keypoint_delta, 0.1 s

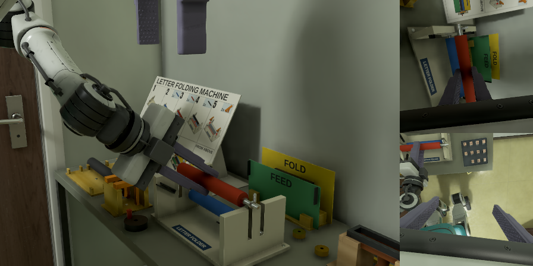R -34 24 455, 0 100 0, 38 0 -92, 128. L 9 289 728, 65 60 46, 49 -80 35, 25. Base. Camera 1140, 0 27 96, 100 0 0

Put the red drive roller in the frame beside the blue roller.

R500500500 L500519500495508497505492503 B500500500
